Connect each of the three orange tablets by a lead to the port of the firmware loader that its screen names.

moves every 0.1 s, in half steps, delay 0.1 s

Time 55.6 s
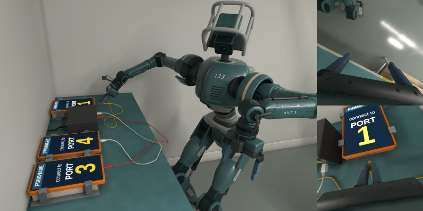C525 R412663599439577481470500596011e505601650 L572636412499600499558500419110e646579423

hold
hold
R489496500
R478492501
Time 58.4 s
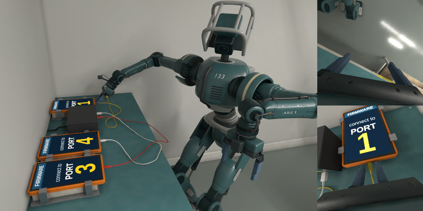C525 R405662598439577481471500596029e501600647 L572636412499600499558500419110e646579423

R529464513500504500500
R535456528500518500500
R530462539500534500500
R516480544501548498500e516508508
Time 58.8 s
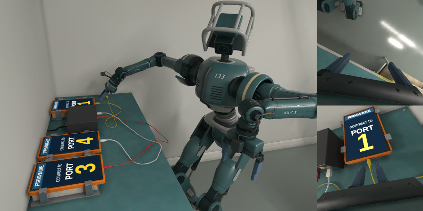C525 R410656601438577485477500597029e506601650 L572636412499600499558500419110e646579423

R504498546501554498500e495506496
R498508546501556498500
R498508546500556500500
R500508547502556501500
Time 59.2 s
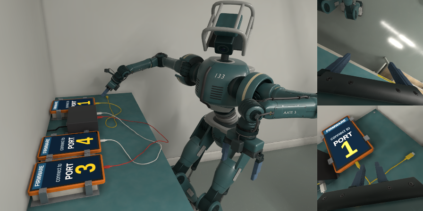C525 R412654611437577509515500599029e507601651 L572636412499600499558500419110e646579423

R500506547503556499500
R502506548501558498500
R502506546500558500500
R503506544500556500500
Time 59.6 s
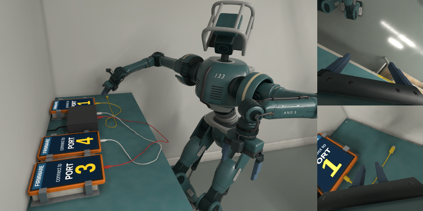C525 R413655621446577535554500584029e501600647 L572636412499600499558500419110e646579423

R504506542501556498500
R506506543501556498500
R506506543501554498500
R502512541500548500500
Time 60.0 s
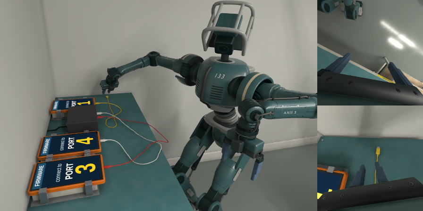C525 R413656630466577554584500554029e494598641 L572636412499600499558500419110e646579423

R501520539502538501500e474494478
R499522532502522501500e484496486
R496520522500508500500e491498495
R496516516
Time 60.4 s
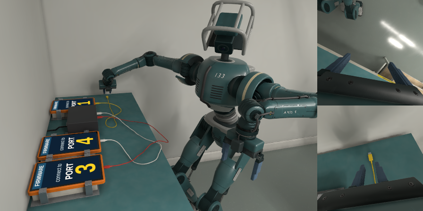C525 R414660638482577562596500529029e489597637 L572636412499600499558500419110e646578423

R497512509
R498508506
hold
hold
